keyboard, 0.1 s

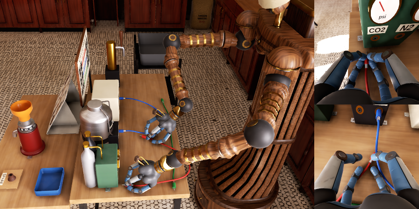R 9 1182 1289, -66 74 -12, 38 47 80, 44, tips 0 -32 179, 32 0 179, 0 32 179, -32 0 178. L -93 1193 955, -76 65 0, -45 -54 71, 16, tips 0 16 176, 13 0 175, 4 -19 177, -18 4 177. Base. Camera 1216, 2 59 80, 100 -4 0

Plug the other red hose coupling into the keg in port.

R> a1 s5 k1 e1 L> d2 r3 w1 e1 x16
